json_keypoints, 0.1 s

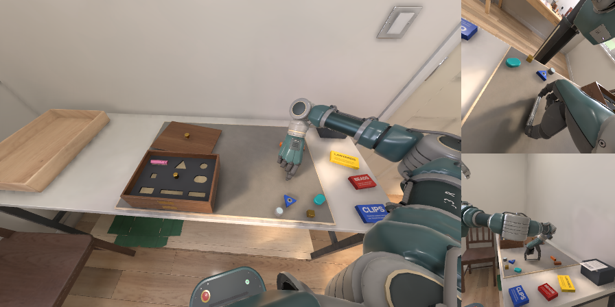R 407 -327 29, 0 0 -100, -84 54 0, 46, tips 15 5 125, 15 88 125, 6 43 67, -10 40 59, -21 39 54. Base. Head -14 49. Camera 128 -24 520, 64 -16 -76, -25 -97 0
{"arm": {"points": [406.6, -327.5, 149.3, 434.4, -345.3, 29.3, 379.2, -309.4, 29.2], "thumb": [15.1, 5.0, 124.6], "index": [14.8, 88.3, 125.4], "middle": [6.1, 43.4, 66.5], "ring": [-9.6, 39.8, 58.8], "little": [-21.1, 39.4, 53.7]}, "base": [0.0, 0.0, 0.000], "head": [-0.251, 0.853]}

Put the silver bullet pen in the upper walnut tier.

{"arm": {"points": [406.8, -327.2, 176.5, 428.6, -341.1, 56.6, 385.5, -313.1, 56.5], "thumb": [16.2, 23.9, 123.5], "index": [16.0, 69.8, 124.5], "middle": [6.1, 43.4, 64.3], "ring": [-9.7, 40.9, 57.6], "little": [-21.1, 40.4, 52.3]}, "base": [0.1, 0.0, 0.000], "head": [-0.249, 0.853]}
